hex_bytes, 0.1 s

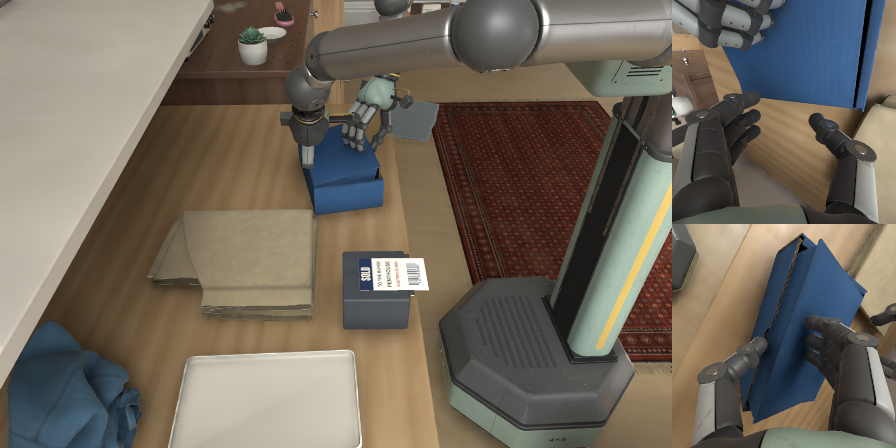R 57 628 1046, -28 89 -36, -70 -45 -56, 44, tips 0 -29 144, 23 32 147, 0 32 147, -23 32 146. L -64 587 973, -5 82 57, -4 56 -82, 57, tips 0 39 145, 23 -35 147, 0 -35 147, -23 -36 147. Base. Camera 721, -1 64 77, 100 1 0

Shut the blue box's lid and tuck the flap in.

8027D282681C7D77B9A158008008008008008008008008008007FA80E89D8B274987378B778B358007D180080082980080082D80080082A800800800800
